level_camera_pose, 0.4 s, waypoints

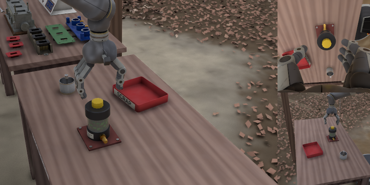R -115 608 1077, 0 100 0, -96 0 -29, 108, tips 0 -67 176, 30 64 178, 0 64 178, -30 64 178. Base. Camera 821, 1 50 86, 100 -3 0
R471652519500600500404500471108t500500500i500500500m500500500r500500500 B500500500

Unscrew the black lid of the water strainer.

R471654519500600500401500514108
